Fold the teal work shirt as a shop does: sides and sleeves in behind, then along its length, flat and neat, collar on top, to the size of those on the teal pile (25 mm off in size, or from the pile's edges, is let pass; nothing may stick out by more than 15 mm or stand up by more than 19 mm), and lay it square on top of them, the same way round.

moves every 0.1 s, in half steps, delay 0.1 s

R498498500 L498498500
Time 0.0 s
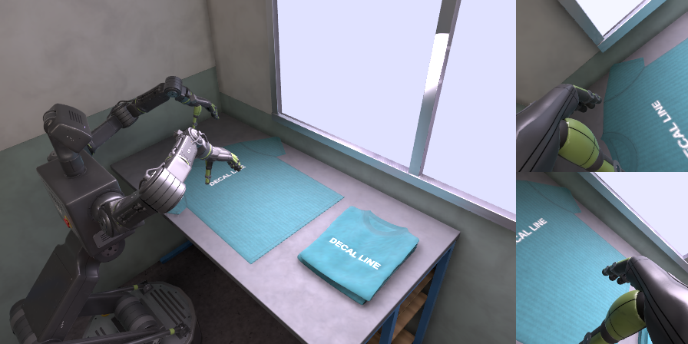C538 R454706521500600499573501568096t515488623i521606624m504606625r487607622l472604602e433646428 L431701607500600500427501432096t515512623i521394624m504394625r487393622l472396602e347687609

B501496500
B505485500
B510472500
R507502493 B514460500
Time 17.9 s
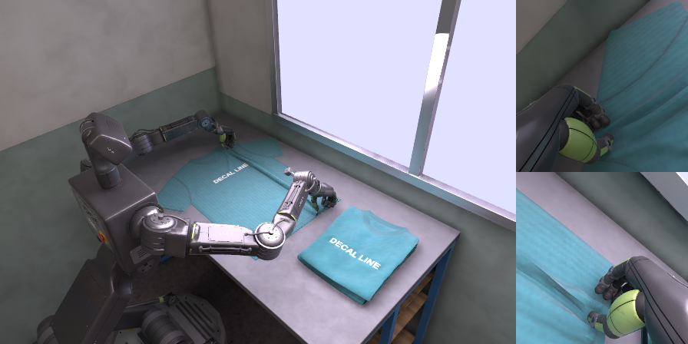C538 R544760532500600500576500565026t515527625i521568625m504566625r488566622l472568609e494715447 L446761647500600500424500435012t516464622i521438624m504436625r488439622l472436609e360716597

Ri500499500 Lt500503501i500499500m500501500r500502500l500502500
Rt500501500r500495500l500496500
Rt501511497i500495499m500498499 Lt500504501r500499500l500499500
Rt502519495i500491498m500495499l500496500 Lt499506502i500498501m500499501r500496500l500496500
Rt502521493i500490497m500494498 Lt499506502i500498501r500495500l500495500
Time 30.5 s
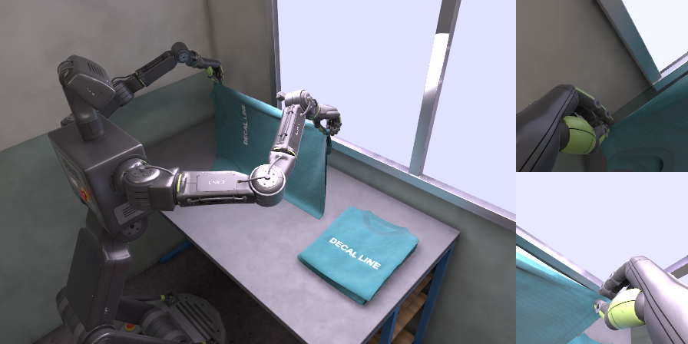C538 R547676532515598512575480564000t515545622i516560625m504557625r488552622l472553609e496659442 L444676648515598513426520436000t517450620i526445625m505446625r488450622l473449609e351659601

R502478502507500493500 L498478502507500493500
R504472504509500489500 L500470502509498491500
R507464505511500487500 L502464504511498489500
R509458507513498487500 L505460506513500487500
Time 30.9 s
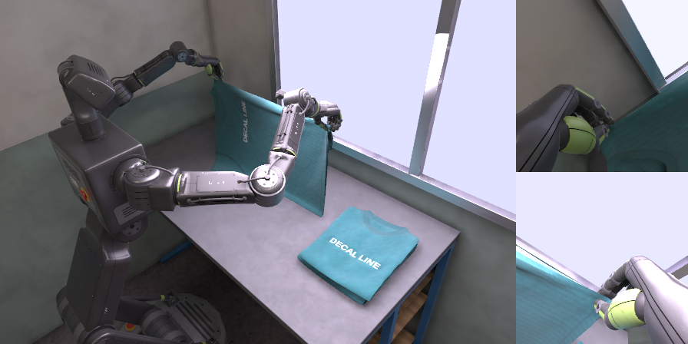C538 R548672533520596517573474563000t515545621i516560625m504557625r488552622l472553609e496658442 L445672649520596517427526437000t517450620i526445625m505446625r488450622l473449609e350659601

R509458507513498487500 L507460507513500485500
R511458509513500485500 L509460509513498485500
R511460511513500485500 L509460509511498487500
R511460511511500487500 L509458509511498487500
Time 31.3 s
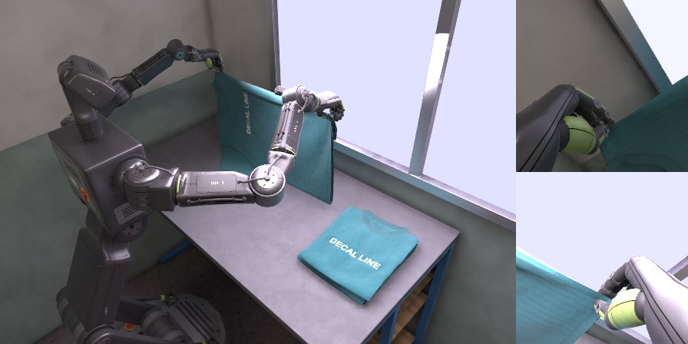C538 R551663536530592526569460560000t515545621i516560625m504557625r488552622l472553609e496658441 L447663651530592526431540440000t517450620i526445625m505446625r488450622l473449609e349658601

R513460511511500487500 L509460509513498487500
R513458513513498487500 L509460511513500487500
R513460513513498487500 L511460511513500487500
R515462513511500487500 L511460511511498487500
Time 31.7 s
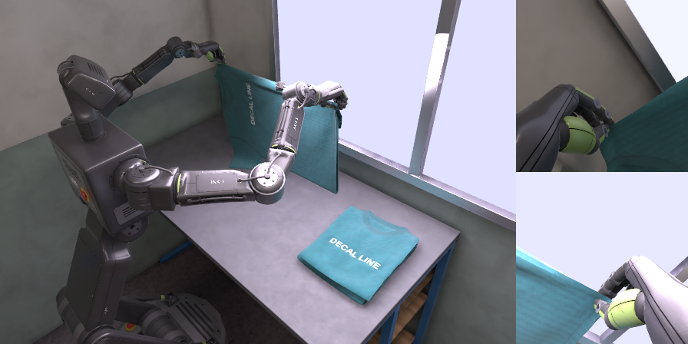C538 R554655539539586534564449557000t515545621i516560625m504557625r488552622l472553609e496657443 L450655654539586534436551443000t517450620i526445625m505446625r488450622l473449609e350658601

R516462514511500489500 L513460513511498487500
R518460514511500489500 L513460513511500487500
R518462516511498487500e500488522 L514462515511498489500
R518462516511498487500e498490518 L516462516511498489500i494520491
